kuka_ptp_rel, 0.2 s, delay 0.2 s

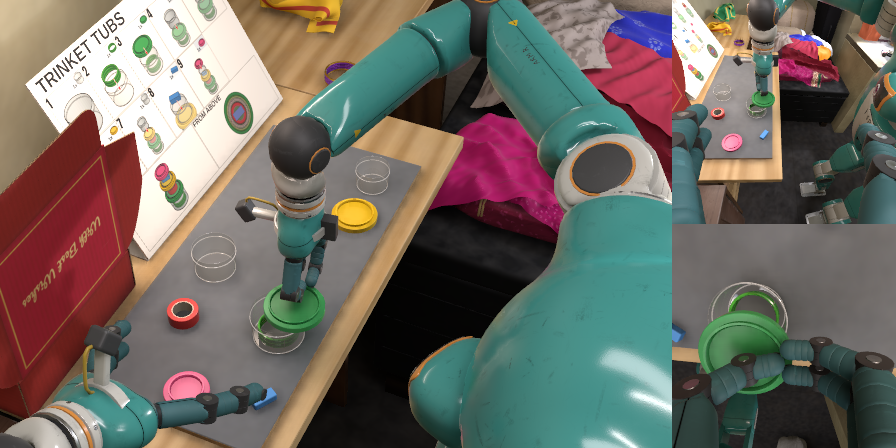R joints 80 78 -71 122 -92 79 -31, 399 -248 74, 1 1 -100, 7 -100 -1, 0, tips 0 -8 129, 12 5 130, -12 5 130. L joints 56 45 -5 111 -64 87 -120, 394 77 305, -18 -89 -43, -98 16 7, 126, tips 0 75 145, 12 -74 147, -12 -74 147. Torso joints 461. Base. Camera 80 581 1048, 22 -68 -70, -95 -32 1

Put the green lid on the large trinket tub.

R: PTP_REL {A1 -0.16, A2 -0.65, A3 -0.10, A4 -1.29, A5 -0.23, A6 -0.11, A7 -0.71}
